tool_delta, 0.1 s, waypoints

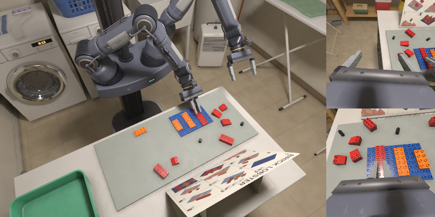R 157 860 606, 34 67 -66, -89 0 -46, 14. L 393 744 740, 25 64 -72, -94 0 -33, 110. Base. Camera 1748, -2 81 59, 100 2 0

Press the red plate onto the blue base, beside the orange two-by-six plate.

R500500500500495499500 L500499502500500500500 B500499500
